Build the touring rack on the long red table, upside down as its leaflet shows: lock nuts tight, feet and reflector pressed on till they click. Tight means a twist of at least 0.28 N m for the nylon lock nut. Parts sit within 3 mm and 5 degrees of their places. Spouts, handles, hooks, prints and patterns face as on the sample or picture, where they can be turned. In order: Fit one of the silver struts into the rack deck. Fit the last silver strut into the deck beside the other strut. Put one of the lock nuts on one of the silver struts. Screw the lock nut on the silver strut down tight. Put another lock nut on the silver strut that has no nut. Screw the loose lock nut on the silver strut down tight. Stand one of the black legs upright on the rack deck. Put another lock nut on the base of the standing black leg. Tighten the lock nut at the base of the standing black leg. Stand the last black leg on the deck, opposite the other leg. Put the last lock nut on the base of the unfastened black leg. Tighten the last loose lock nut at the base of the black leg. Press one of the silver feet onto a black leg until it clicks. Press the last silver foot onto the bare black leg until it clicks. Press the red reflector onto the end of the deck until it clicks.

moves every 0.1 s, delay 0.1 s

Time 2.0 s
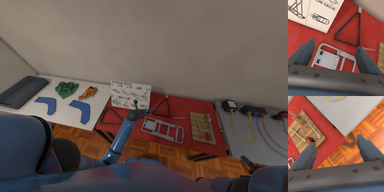C552 R670682261532574560569526432094e573649234 L505676355532575558594468488094e450650252

hold
R500503500 L500503500
R500510500e500509500 L500510500e500509500
R500517500e500518500 L500517500e500518500
R500519500e500522500 L500520500e500522500
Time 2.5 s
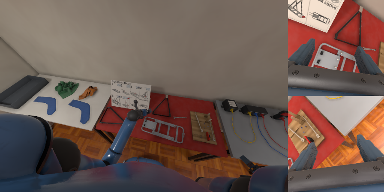C552 R670682261532574560569526432094e573648234 L505677355532575558594468488094e450649252

R500517500e500520500 L500516500e500520500
R500510500e500512500 L500510500e500512500
hold
hold
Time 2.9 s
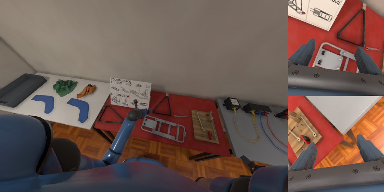C552 R670681261532574560569526432094e572649234 L505676355532575558594468488094e449650252

hold
hold
hold
R500503506498498500500
R499506515496496500500
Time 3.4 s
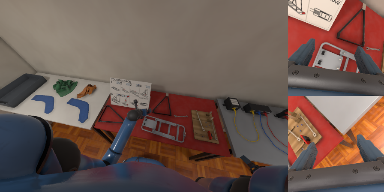C552 R670682261531574559569525432094e573649234 L505677355532575558594468488094e450650252

R498510528493493500500
R496513540490490499500
R494515549487488497500
R491515554486487496500
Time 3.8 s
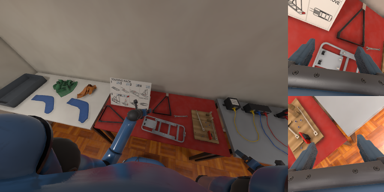C552 R669686273526580555576518437094e575649237 L505677355532575558594468488094e450650252

R487513556486486495500
R484512555487485494500
R481510553488485493500
R479507552489485492500
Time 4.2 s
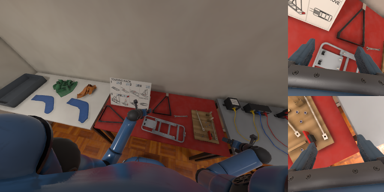C552 R664692297522588541588500453094e577648243 L505677355532575558594468488094e449650252

R479505549490486492500
R480504542492488493500
R484502530495491494500
R490500518497494496500
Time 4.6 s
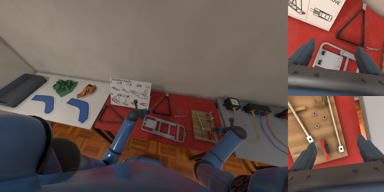C552 R655695318525591532595484473094e577647251 L505677355532575558594468488094e450650252

R495500507
hold
R500500499
hold
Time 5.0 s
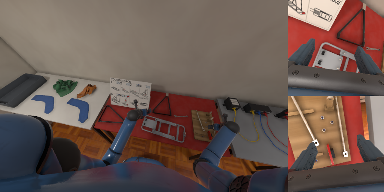C552 R653695323527591531595479479094e577647253 L505677355532575558594468488094e450650252

R500500501500500500460 L499499499
R498504505498499501460 L493495497498499501500
R494509510496497502460 L486490493496498502500
R488516518492495504500 L475482485494496504500
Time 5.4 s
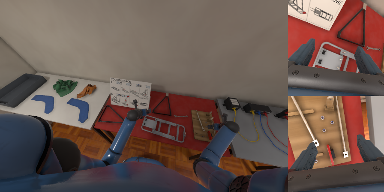C552 R652696324526592530596480479094e577646253 L503676355531576557594469489094e449650252

R482523525489493506460 L464476477491494505500
R477524528487491507460 L460474472490493505500
R475521526486491506470 L463475471490493505500
R479513518489493504500 L473481476492495504500
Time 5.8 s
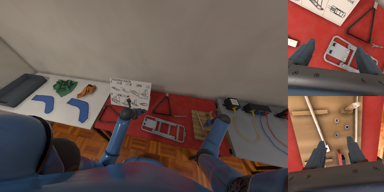C552 R644706335514598515599487494035e584640268 L488665344521584549597475502094e448650248

R486507510493496502500 L483488484494497503500
R493503504497498501500 L492495491
L498498497
hold
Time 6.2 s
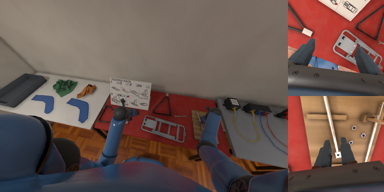C552 R639709339511599506599489501024e585638272 L481660338516588544597479507094e449650248

hold
R500504501500500501500
R500508501
R501512500499500501500
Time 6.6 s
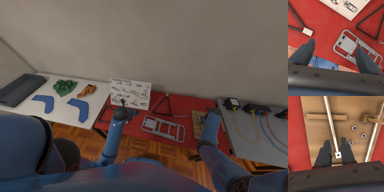C552 R639711339510599506600490501024e585638273 L481660338516588544597479507094e449650248

R501514499
R500512500500500501500
R500508500500500501476
hold
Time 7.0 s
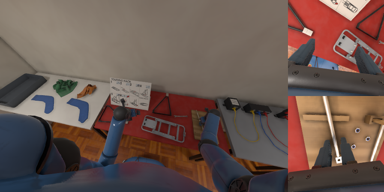C552 R639716339508599506600492501024e587636275 L481660338516588544597479507094e448650248

hold
R499500500
hold
hold
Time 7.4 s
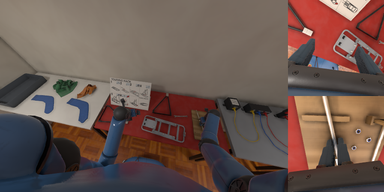C552 R639717339508599506600492501006e587636275 L481660338516588544597479507094e449650248

hold
hold
R500492500
R498484501
R488480505500497501500
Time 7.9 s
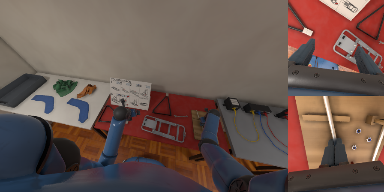C552 R639714339508599506600492501006e586637274 L481661338516588544597479507094e448650248

R474481509499492501500
R457485513499487500500
R443491514499484501500
R437495511499482501500
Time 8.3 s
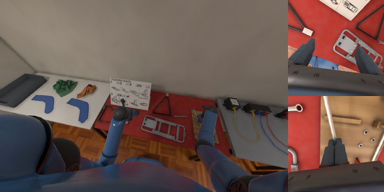C552 R628708343507600506599492512006e581639273 L481660338516588544597479507094e448650248

R436496508499482501500
R435497507498481502500
R435497507498481502500
R436499506499481501500
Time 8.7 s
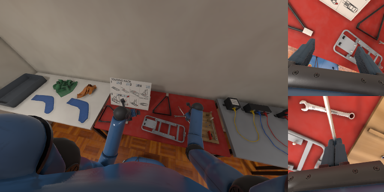C552 R600706347504600505592494539006e570643270 L481661338516588544597479507094e449650248

R436501506499481501500
R435503506498480501500
R436503506498480501500
R436504505499481501500
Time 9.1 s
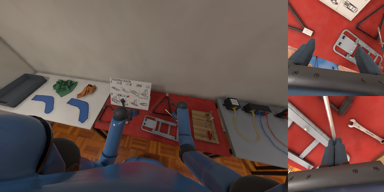C552 R571706350502600503576496565006e561644269 L481660338516588544597479507094e449650248

R435506503499481501500
R436507500499481501500
R437506498498482501500
R441506496498483501500
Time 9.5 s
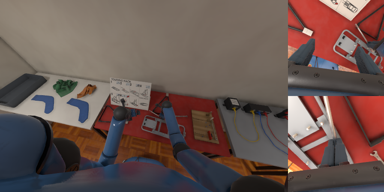C552 R543709351501600502554498584006e552643271 L481661338516588544597479507094e449650248

R447506494499485501500
R461504495500489501500
R476502496499493501500
R490500498
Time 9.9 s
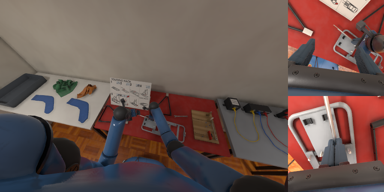C552 R521711349501600500534500594006e545641274 L481661338516588544597479507094e449650248

hold
R500500500
hold
R500500500
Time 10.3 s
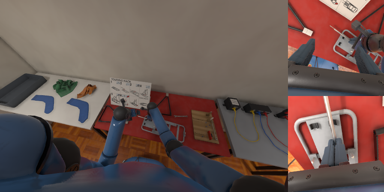C552 R518711349500600499532501595006e543641275 L481660338516588544597479507094e448650248

R501503500501500499500
R501506500
R500508500
R500507500
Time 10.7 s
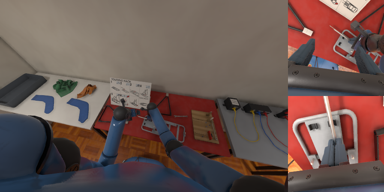C552 R518713349501600500532500595006e544641275 L481661338516588544597479507094e449650248

R500504500
hold
hold
R500503500
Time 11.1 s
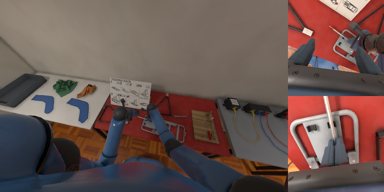C552 R518715349501600500532500595006e543640275 L481661338516588544597479507094e449650248

R500506500
R500506500
R500506500
R500504500
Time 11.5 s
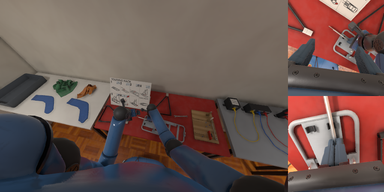C552 R518717349501600500532500595006e543640276 L481661338516588544597479507094e449650248

hold
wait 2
R500502499500500500512
hold
hold
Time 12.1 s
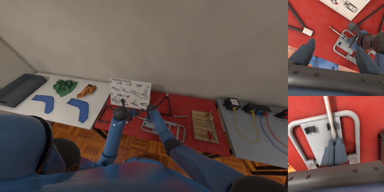C552 R518718349501600500532499595006e543640276 L481661338516588544597479507094e449650248

hold
hold
hold
R500495501
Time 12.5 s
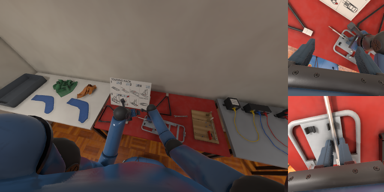C552 R518718349501600500532500595018e543640276 L481661338516588544597479507094e449650248

R500487501
R504480502500499500500
R510477504500496500500
R524479509500491500506
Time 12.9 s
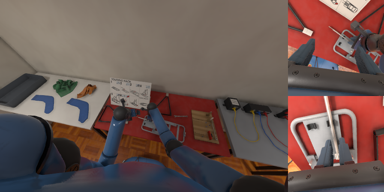C552 R519712350501600500531500595018e544641275 L481660338516588544597479507094e449650248

R543485516500485500500
R556492518500482500500
R561496516500480500500
R563497512500480500500
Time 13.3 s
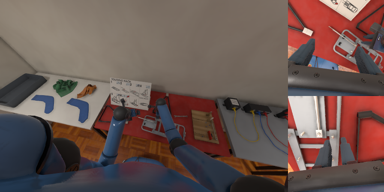C552 R539706356501600500508499600024e549640277 L481660338516588544597479507094e449650248

R563497509500480499500
R563497505500479499500
R564497502500479500500
R564497498500480500500
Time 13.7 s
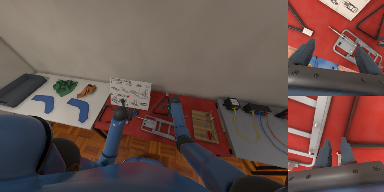C552 R570705359500600501473500596024e562639280 L481660338516588544597479507094e449650248

R563497494500480499500
R563497491500480499500
R562497488500480500500
R562497484500480500500
